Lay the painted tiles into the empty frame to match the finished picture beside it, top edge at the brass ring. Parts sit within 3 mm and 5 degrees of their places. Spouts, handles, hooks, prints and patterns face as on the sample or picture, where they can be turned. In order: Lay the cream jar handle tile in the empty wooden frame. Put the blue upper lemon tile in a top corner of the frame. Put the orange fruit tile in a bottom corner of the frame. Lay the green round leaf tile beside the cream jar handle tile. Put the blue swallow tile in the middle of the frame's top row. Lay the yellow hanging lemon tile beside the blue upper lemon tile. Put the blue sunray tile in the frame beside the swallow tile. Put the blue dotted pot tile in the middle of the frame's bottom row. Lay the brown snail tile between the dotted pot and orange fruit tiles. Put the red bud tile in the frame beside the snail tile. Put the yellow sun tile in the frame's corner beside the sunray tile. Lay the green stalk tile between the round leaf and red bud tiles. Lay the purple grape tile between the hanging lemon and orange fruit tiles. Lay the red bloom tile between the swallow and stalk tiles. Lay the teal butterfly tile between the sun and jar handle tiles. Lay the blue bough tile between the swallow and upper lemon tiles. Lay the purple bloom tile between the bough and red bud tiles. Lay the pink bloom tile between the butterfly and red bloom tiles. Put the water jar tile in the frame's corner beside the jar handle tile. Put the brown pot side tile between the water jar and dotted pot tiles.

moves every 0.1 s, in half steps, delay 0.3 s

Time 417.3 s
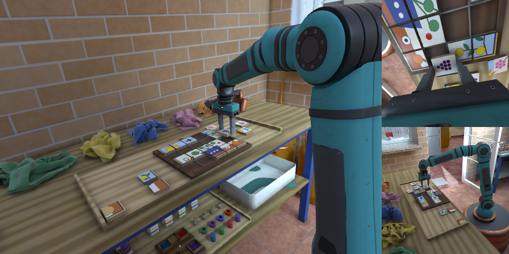C522 R529603476500600500437500578053

hold
R501502498
R501506498
R501510498
R501510498
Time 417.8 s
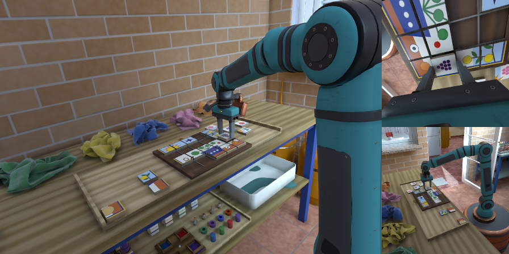C522 R527605472500600500437500578053

R500510497
R500508497
R500504497
hold
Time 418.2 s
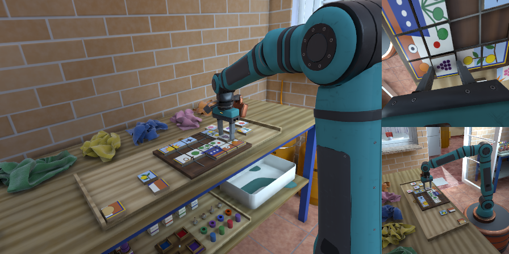C522 R528607472500600500437500578053

hold
hold
R500498497500500500510
R500498497500500500505
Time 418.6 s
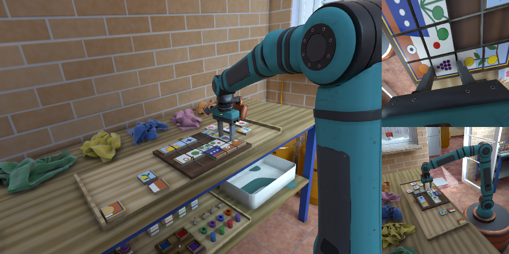C522 R528608472500600500437500578053

hold
hold
R500492500
R500482500
